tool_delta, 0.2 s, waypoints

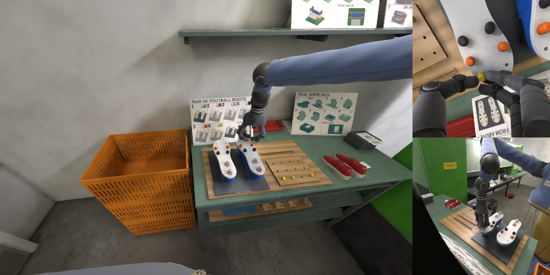R 242 508 596, -1 100 0, -94 -1 35, 4, tips 0 -16 159, 15 17 161, -15 6 158. Base. Camera 639, 0 64 77, 100 0 0

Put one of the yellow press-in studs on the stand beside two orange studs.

R499500502500500500499t500500500i500501500m500501500
